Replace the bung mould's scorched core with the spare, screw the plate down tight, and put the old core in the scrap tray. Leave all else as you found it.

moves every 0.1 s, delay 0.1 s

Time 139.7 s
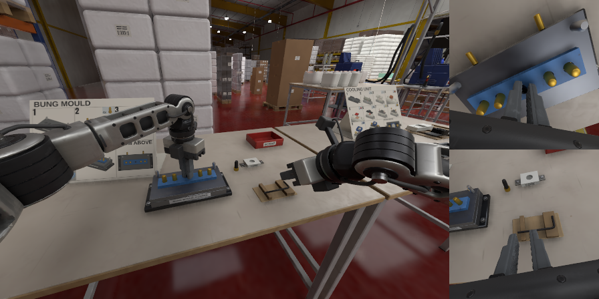C527 R540564340473567569593500536018e619546274 L470579357500600500582500443009e430532298 E495527

L499499500500557500500
R500500500 L499499500501557500500
L499499500501557500500
L499499500500557500500
L499499500500557500500
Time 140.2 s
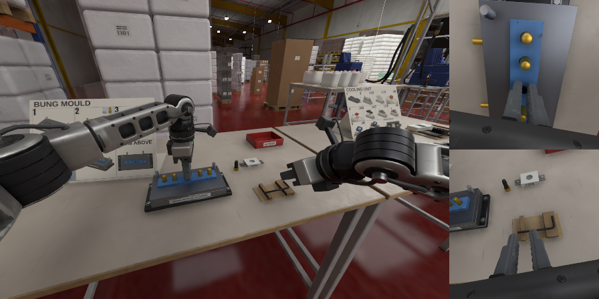C527 R540564340473567570593500536018e619546274 L470579357500600500490500400009e429532297 E495527

L499499501500557500500
L499499501500557500500
L499499501501557500500
L499499501501557500500
L499499501501557500500
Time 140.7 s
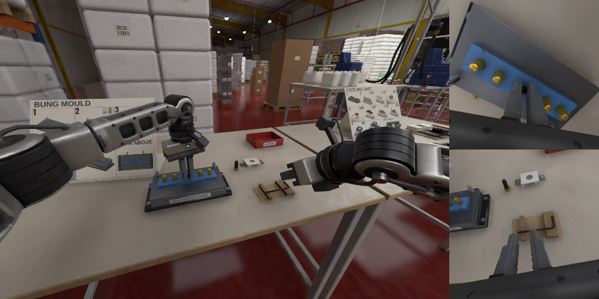C527 R540564340473567570593500536018e619546274 L470579357500600500408500460009e429532297 E495527

L499499501501553501500
L499499501501534501500
L500499501500513500500
L500499501500502500500
hold
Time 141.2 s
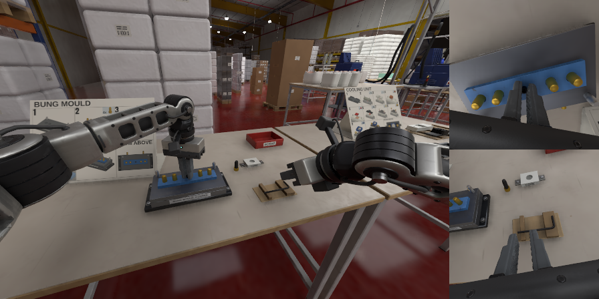C527 R540564340473567570593500536018e619546274 L470579357500600499402500521009e429532298 E495527

L500499501501496500510
L500499501501476500508
L500500500500454500500
L500500500500444500500
L500500500500443500500
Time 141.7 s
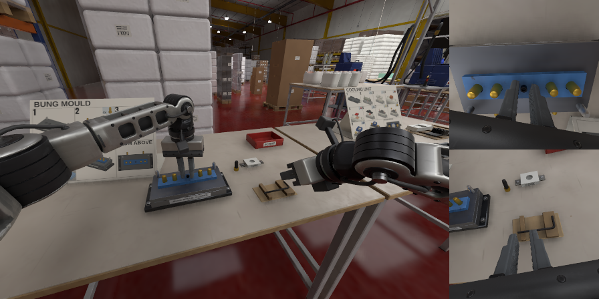C527 R540564340473567570593500536018e619546274 L469578357500600500403500476017e429532297 E495527

L500500500500443500500
L500500500500443500500
L500500500500443499500
L500500500500443499500
L500500500499443500500
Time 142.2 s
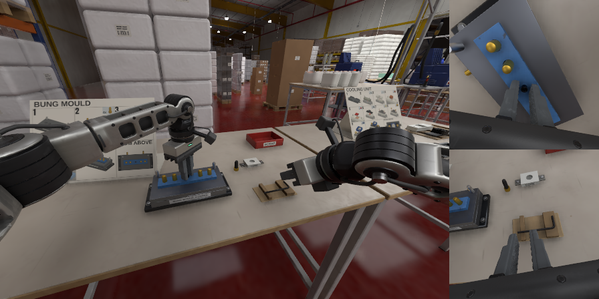C527 R540564340473567570593500536018e619546274 L469578357500600500473500404017e429532297 E495527

L501500500499443500500
L500500500500443500500
L500500500500443500500
L500500500500443500500
L500500500500443500500
